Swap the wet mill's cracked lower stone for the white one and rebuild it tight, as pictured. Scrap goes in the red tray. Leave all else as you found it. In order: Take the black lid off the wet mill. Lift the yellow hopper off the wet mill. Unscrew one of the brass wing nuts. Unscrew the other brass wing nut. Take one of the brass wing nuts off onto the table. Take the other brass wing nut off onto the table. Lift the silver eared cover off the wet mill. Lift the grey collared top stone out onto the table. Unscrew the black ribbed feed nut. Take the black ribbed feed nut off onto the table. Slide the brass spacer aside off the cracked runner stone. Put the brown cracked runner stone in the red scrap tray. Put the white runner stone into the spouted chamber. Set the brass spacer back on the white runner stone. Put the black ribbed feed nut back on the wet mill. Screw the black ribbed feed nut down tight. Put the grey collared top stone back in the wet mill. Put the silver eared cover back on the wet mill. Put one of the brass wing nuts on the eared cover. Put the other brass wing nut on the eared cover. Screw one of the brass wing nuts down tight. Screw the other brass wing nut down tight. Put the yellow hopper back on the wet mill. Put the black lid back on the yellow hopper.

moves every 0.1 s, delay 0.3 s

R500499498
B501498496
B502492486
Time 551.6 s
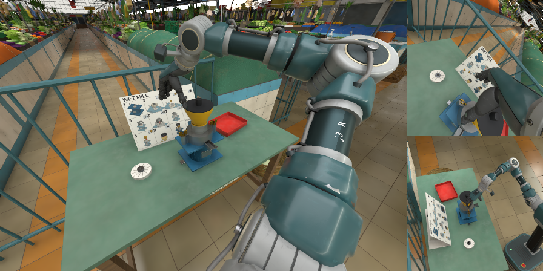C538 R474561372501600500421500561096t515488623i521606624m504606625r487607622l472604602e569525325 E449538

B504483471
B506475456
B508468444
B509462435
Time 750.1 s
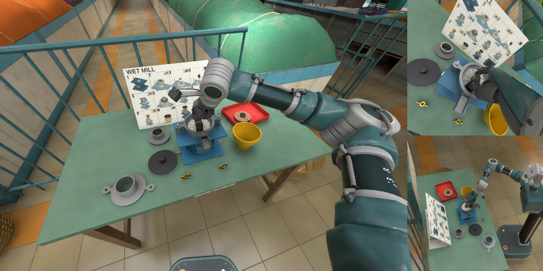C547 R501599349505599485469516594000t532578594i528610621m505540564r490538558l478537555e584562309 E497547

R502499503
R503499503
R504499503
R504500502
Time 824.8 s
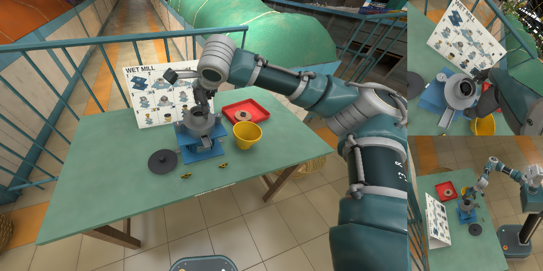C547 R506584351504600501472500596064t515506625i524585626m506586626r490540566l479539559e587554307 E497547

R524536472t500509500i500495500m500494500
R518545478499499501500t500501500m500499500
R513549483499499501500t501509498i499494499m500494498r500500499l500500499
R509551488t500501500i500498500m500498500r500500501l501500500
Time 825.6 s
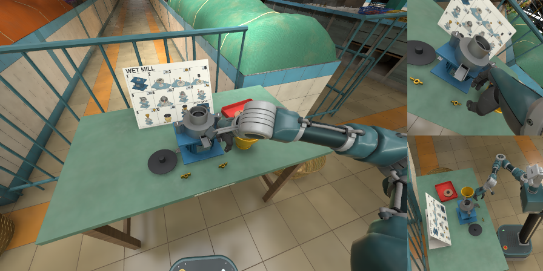C547 R521617334500600500469500595036t515520625i524571625m506571625r490540566l479539559e608569289 E497547

R500531498r500500501l500500501
R500521499
R499514499
hold
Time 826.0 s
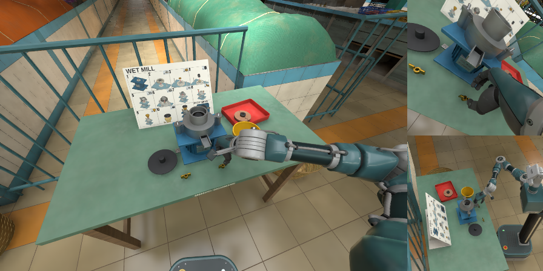C547 R522631334500600500469500595033t515523624i524571625m506571625r490540566l479539560e609576287 E497547

R499502499
hold
hold
hold
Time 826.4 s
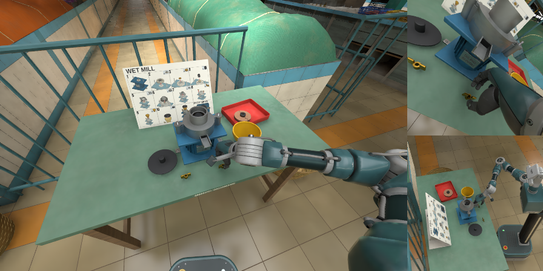C547 R522635334500600500469500595034t515522624i524571625m506571625r490540566l478539560e608578287 E497547

hold
R500499500
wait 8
R499502499500497500500t500506500i500495500m500495500
R500505499500495500500
R501509499500493500500i500495500m500495500
R500511498500491500500t500505500i500495500m500495500
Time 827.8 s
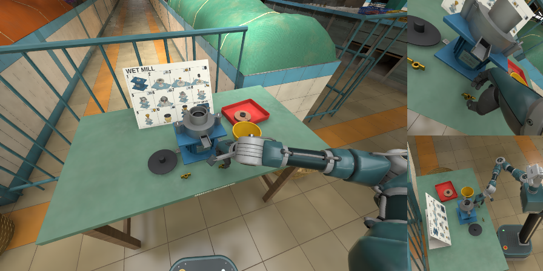C547 R522635334500600500467500594029t515525625i524569625m506569625r490540566l478539560e609577287 E497547

R500512498500492500500t500504500i500495500m500495500
R500511498500495500500t500504500i500495500m500495500
R500511499t500504500i500495500m500495500
R499509499t500504500i500495500m500495500
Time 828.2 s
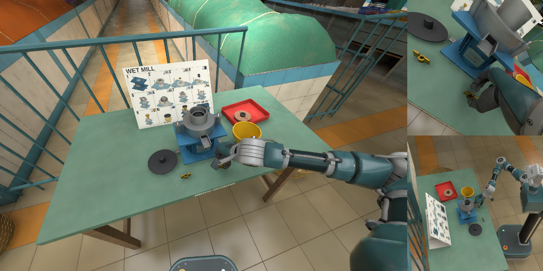C547 R522639334500600500458500591019t515530624i524563625m506564625r490540566l478539560e610578285 E497547

R499506499t500505500i500495500m500495500
R499502499t500501500i500499500m500499500
Rt500506498i500498499m500498498r500500499l500500499
Rt501511496i499497498m500496497r500500497l501500497
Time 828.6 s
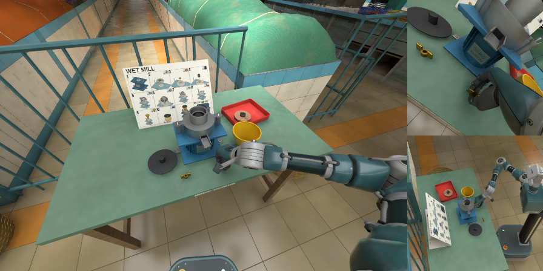C547 R522643334500600500456500590010t515533625i524558626m506559626r490540566l478539560e610579284 E497547

Rt501513495i499495498m500494497
Rr500500497l501501497
Rm499493498r500500497l501501497
Rt500507498i499497499m499495498r500500497
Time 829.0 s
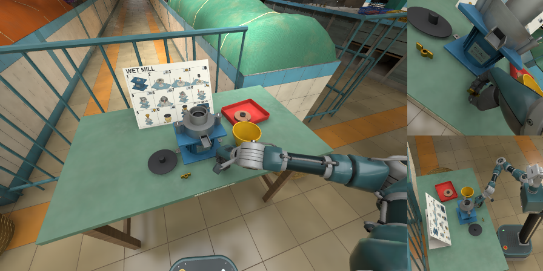C547 R522643334500600500456500590007t516535624i524557625m507559625r490540564l479539557e610579284 E497547

Rt500508498m499494498r500500497l500500498
Rt500510498i499496499r500500497l500500498
R499499499t500508498i500497499m500495498l500500498
R500491499t500509497r500501497l500501498
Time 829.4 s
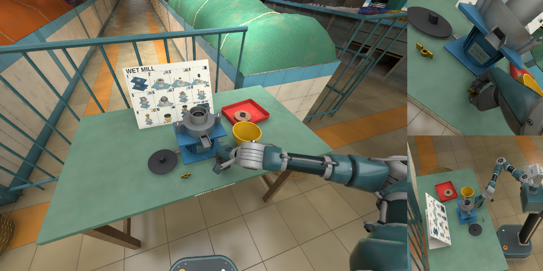C547 R522643334500600500456500590007t516535624i523556625m506559625r490540560l479540554e610580284 E497547

R499480500t500507498l500501498
R499464501e504482501
R498453504i499498499r499501499l500501499e503478503
R498448510500501500500t500509497e501477505
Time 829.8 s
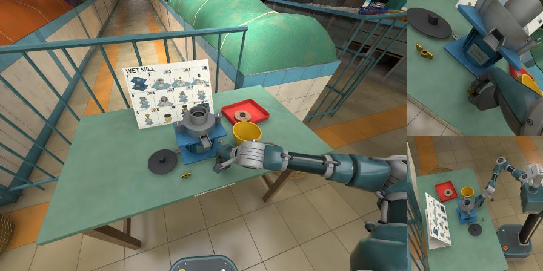C547 R522639334500600500456500590007t516535624i524556625m506559625r490541557l479541552e610578284 E497547

R497449516500502500500e498480508
R497452524500503500500r500501499e492481513
R496456529500504500500e489482516
R495460535500504500500t498507498m500493497r500501499
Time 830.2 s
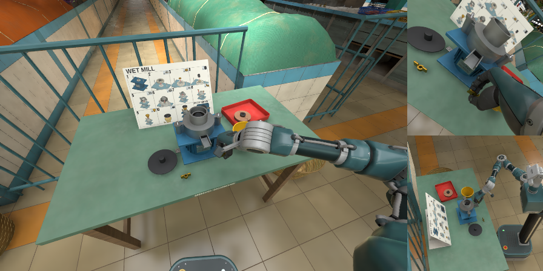C547 R522620338500600500458500591007t516536624i523555624m506559625r490542557l478542551e610569287 E497547

R495465539500504500500
R495470541500505500500t498507498i500498500
R495476539501505499500
R495481534501504499500t499509497
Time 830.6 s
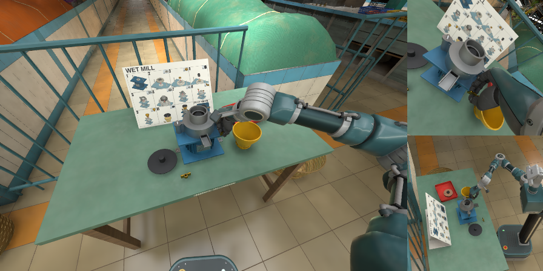C547 R520602352500600499462500593006t516536624i523555624m506559625r490543556l478542551e604562294 E497547

R496487528501503500500t499510497i500498499m499492497
R498491519t499511497
R498495512501501500500t499509497
R499497505t498506498i499500500m500493497
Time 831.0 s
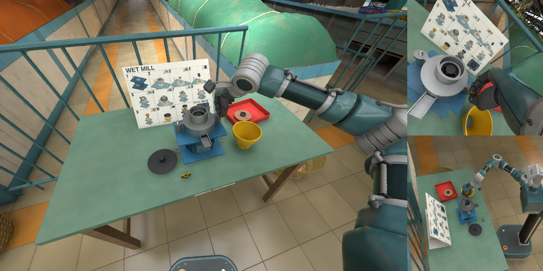C547 R519594367500600499468500595005t516536624i523553624m506559625r490543556l478542551e597559301 E497547

hold
Ri500499500
hold
hold
